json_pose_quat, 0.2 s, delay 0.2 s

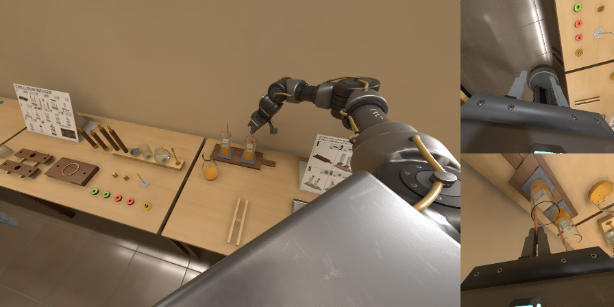R 619 -461 210, 33 8 -94, -26 97 0, 5. L 505 394 383, 0 0 -100, 26 -96 0, 42. Base. Head -30 51. Camera 116 -38 834, 54 -31 -78, -50 -87 0
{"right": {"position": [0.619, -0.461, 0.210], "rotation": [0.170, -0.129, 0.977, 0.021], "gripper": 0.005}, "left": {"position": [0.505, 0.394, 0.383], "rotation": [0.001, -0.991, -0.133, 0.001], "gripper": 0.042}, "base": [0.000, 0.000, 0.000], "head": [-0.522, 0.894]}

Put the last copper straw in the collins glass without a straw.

{"right": {"position": [0.619, -0.461, 0.211], "gripper": 0.026}}
